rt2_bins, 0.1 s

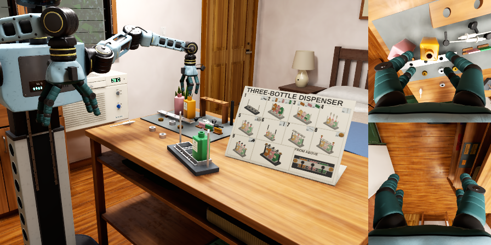R 556 -126 308, 0 0 -100, 0 100 0, 112, tips 19 -66 131, 19 66 131, -19 66 131, -19 -66 131. L 72 747 162, 0 0 -100, 97 -25 0, 60, tips 19 38 131, 19 -38 131, -19 -38 131, -19 38 131. Base. Camera 1345 -464 548, -70 65 -31, 68 74 1

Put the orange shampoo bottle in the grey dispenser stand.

0 128 128 128 128 128 128 0 128 128 128 128 128 128 128 128 128 128 128 128 128 128 128 128 128 128 118 128 128 128 128 128 128 128 128 128 128 128 128 128 128 128
